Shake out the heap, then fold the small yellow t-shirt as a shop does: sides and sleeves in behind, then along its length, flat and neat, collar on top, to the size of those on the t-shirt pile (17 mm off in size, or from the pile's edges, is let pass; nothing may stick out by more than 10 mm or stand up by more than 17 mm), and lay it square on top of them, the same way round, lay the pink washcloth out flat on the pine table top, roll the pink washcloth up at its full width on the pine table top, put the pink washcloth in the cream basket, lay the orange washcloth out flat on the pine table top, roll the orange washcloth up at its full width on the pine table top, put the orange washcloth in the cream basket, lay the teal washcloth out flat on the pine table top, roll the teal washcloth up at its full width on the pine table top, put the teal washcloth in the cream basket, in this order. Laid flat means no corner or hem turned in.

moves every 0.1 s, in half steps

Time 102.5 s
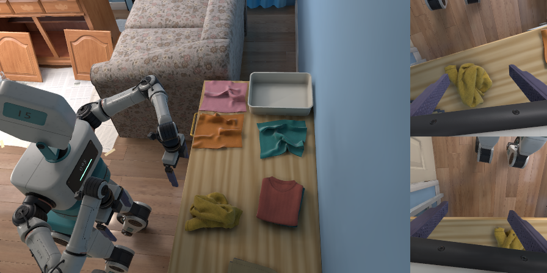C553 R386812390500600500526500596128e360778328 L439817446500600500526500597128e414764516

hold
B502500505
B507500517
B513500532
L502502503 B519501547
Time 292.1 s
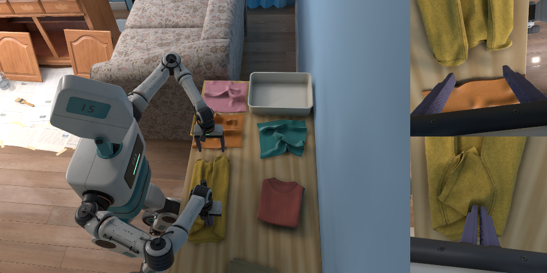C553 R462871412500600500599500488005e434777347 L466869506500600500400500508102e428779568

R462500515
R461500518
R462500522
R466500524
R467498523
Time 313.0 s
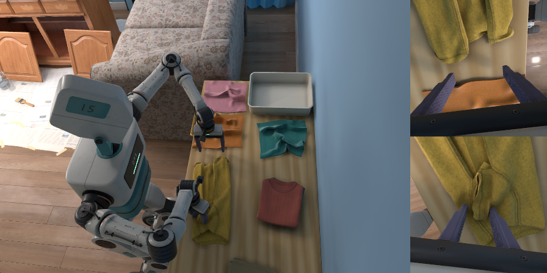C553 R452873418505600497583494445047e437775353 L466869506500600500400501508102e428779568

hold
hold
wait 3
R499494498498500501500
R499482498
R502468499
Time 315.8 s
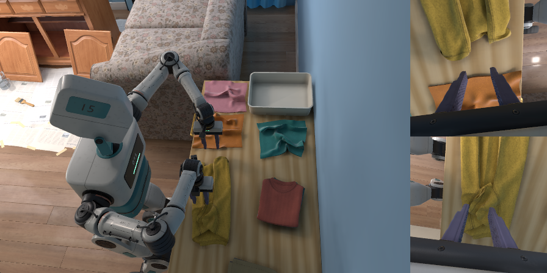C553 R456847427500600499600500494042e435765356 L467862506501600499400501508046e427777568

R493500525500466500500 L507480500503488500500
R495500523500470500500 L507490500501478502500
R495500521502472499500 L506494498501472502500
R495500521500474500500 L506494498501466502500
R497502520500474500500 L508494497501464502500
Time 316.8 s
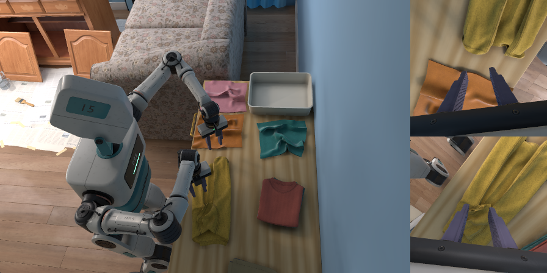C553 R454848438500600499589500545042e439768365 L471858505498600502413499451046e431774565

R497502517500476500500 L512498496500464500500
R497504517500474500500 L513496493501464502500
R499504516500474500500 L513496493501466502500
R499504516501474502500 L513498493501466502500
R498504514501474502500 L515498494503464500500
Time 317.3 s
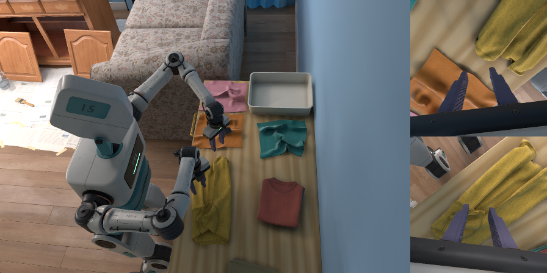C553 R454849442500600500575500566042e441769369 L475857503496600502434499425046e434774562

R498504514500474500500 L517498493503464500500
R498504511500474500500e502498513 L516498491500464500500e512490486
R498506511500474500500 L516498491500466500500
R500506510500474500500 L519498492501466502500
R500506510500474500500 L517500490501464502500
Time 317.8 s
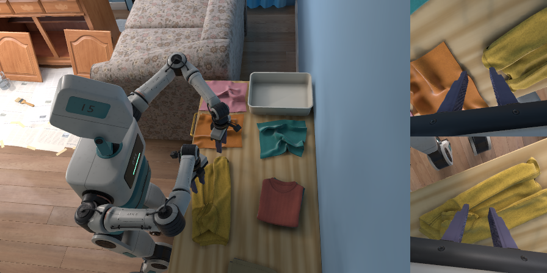C553 R453850445500600499557501582042e442770372 L479857501494600501463499407046e438772558

R500506507500476500500 L517498490503464500500
R499506506500476500500 L519498492502466499500
R499506506502476499500 L519500492500468500500
R501506504500478500500 L516500491501472502500
R501506502500484500500 L514500492501478502500
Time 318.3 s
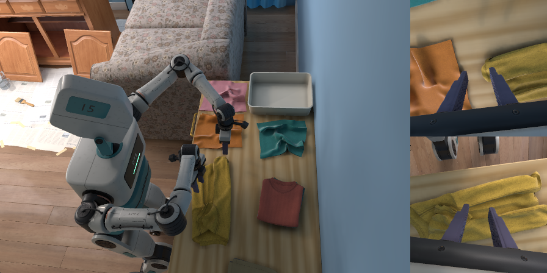C553 R453852447500600500537500593042e443772374 L484856498493600501493500400046e441771554

R500504500500490500500 L511500495500484500500
R500502500500494500500
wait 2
L502500499
L502500496 B500500502
R500500503 L502500496 B500500504
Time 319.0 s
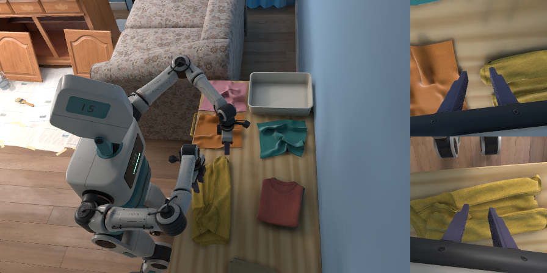C553 R453853447500600500534500594042e443773374 L485856498493600500498500400046e442772553

R499500506500498500500 L502500496 B500500507
R500500507 L504500492500502500500 B500500510
R500500507500498500500 L505500487500504500500 B500500513
R499500508500498500500 L506500484500504500500 B500500515
R499500508500498500500 L508500480500504500500 B500500517
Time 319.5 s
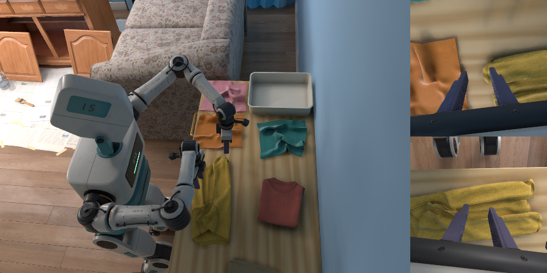C553 R453853453500600500528500596042e446773379 L484856500493600500500500400046e440771554

R499500506500498500500 L511500477500506500500 B500500519
R499500506500498500500 L513500473500508500500 B500500520
L512500469500508500500 B500500521
R501500504500498500500 L514500468500508500500e519492472 B500500522
L516500467499508498500 B500500523
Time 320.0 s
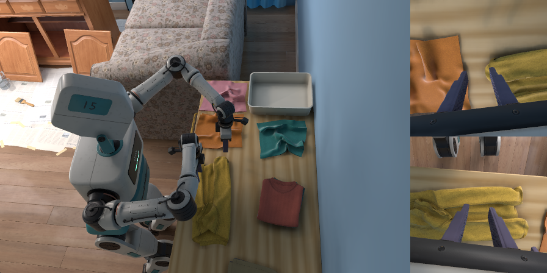C553 R452853461500600500519500598042e451773387 L483856502492600501501501400046e437771553

R500500503 L516500464499508498500 B500500523
L515500462500508500500 B500500522
R499500498 L518500463500508500500 B500500521
R500500497 L516500464500508500500 B500500520
R502500496 L514500465500508500500 B500500518
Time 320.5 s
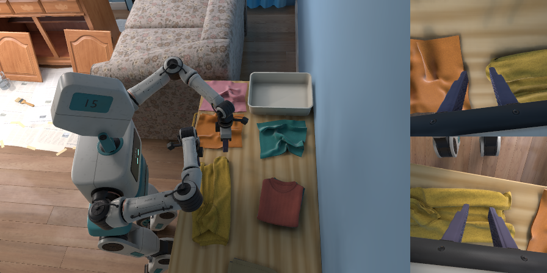C553 R451853468500600500511500599042e456773395 L483856502493600500502500400046e434771551

R502500496500502500500 L516500467500508500500 B500500516
R501500494 L513500471500508500500 B500500513
R501500494500502500500 L511500475499506498500 B500500511
R503500493 L511500477499504498500 B500500509
R503500493500502500500 L509500481500504500500 B500500506
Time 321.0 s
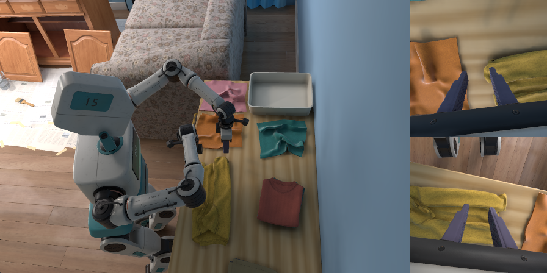C553 R450853471500600500507500600042e458773398 L484856500493600500500500400046e433772548

R503500493500504500500 L506500484500504500500
R501500492 L503500488
R501500494 L503500490500502500500
R502500496
R500500497500502500500 L503500498
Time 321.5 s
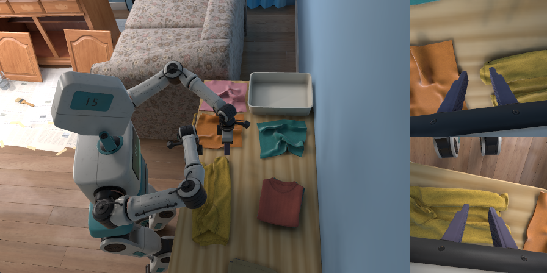C553 R450853470500600500508500600042e459773397 L485856498493600500498500400046e435772545

L502500499
R500500500
hold
hold
R500502510 L498500497
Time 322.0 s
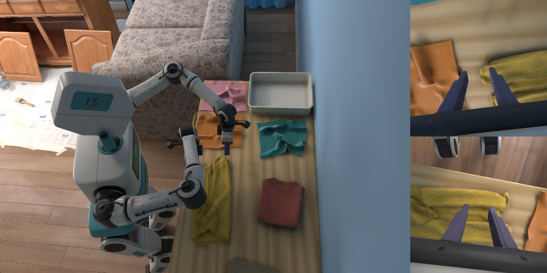C553 R450853470500600500509500600042e459773396 L485856497493600500498500400046e435772545

R499504523499498498500 L495502496
R498508536500498497500 L494502495
R500510544500498497500 L490504493
R501516546500496497500 L489508491
R501520546501496494500 L490514493
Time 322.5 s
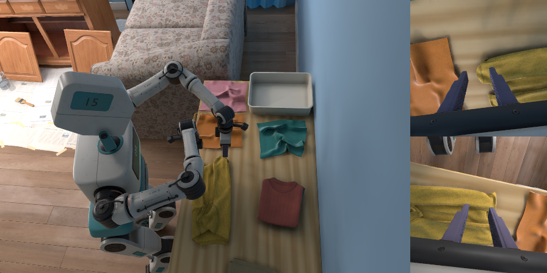C553 R450856481502600499506501600042e457775406 L483858496493600500498500400046e435772545

R501524543501496494500 L491518491
R501526536501496494500 L493518493
R500528527502496496500 L495520496
R501528519502496496500 L496522498
R501532509500496497500 L498526497
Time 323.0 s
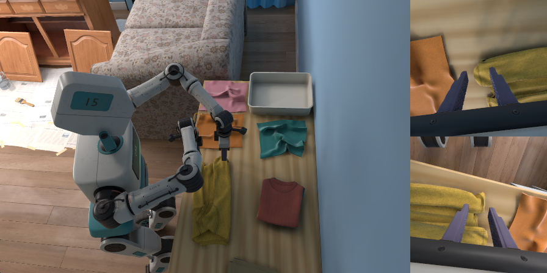C553 R451863489506600500503500600042e455779415 L481863494493600500498500400046e435775545

R501534504 L499530498
R501536502 L500536500
R500536500 L500538500
R500530500 L500532500
R500522500 L500522500
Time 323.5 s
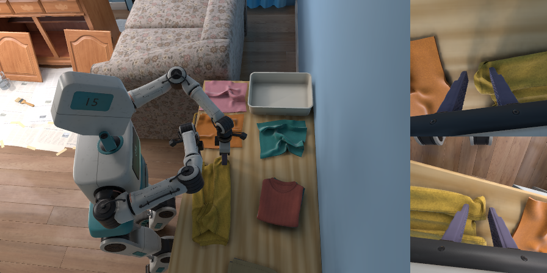C553 R451872489507600500502500600042e455784417 L481872494493600500498500400046e436779544

R500512500 L502512499
hold
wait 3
R500502500 L500502500
R500504500 L500504500
hold
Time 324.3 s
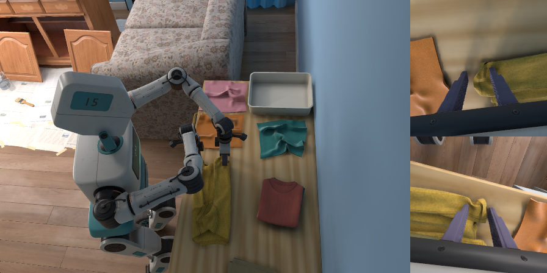C553 R451873489507600500502500600042e455785417 L481874494493600500498500400046e437780544

R500504500 L500504500
L500506500
R500506500
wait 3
R500504500500500500491 L498506501500502500491
hold
hold
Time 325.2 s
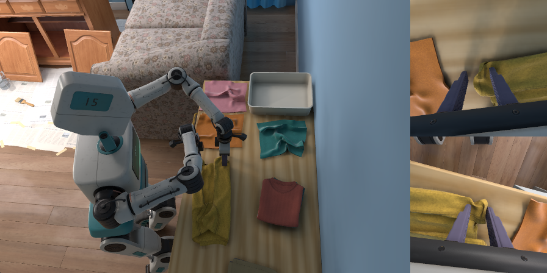C553 R451874489507600499502501600033e455785418 L481874494493600500497499400046e436780544

R500504500502500499491
L500504503503498500491
R501504502501500502491
L500506503500500500491
R500506500500500500493 L500508503
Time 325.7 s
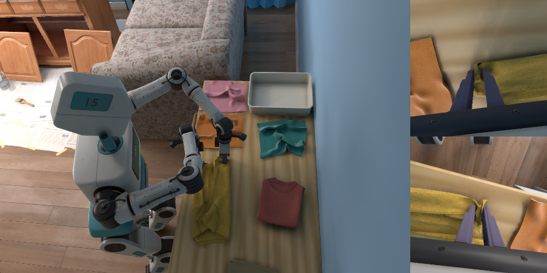C553 R451874489507600500502500600009e455785417 L481874494494600499498499400020e436780544

L500508503501500502491
R501506502500500500496
L500508503501500502495
R500506500501500502497
L500506503502500499497
